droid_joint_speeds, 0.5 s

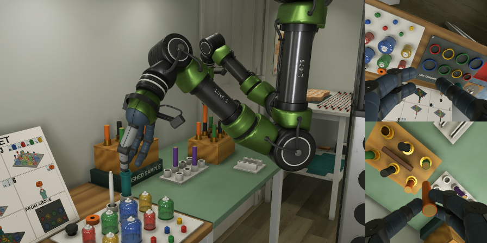R joints 10 5 126 -25 -99 -148, 471 -332 263, -1 2 -100, -61 79 2, 7, tips 0 -12 145, 12 11 147, -12 13 146. L joints 32 -6 140 -32 -98 -125, 362 450 285, 27 8 -96, -10 99 5, 25, tips 0 21 145, 12 -21 146, -12 -20 146. Torso joints 721. Base. Camera -18 1077 554, 37 -89 -25, -92 -39 0

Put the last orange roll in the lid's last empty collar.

[0.61, 0.01, -0.17, 0.28, 0.27, -0.28, 1.00, 0.000, 0.000, 0.000, 0.000, 0.000, 0.000, 0.000, 0.000, 0.000, 0.00, 0.00, 0.00, 0.00, 0.00, 0.00, 0.81, 0.000, 0.000, 0.000, 0.000, 0.000, 0.000, 0.000, 0.000, 0.000, 0.000, 0.000, 0.000, 0.000]
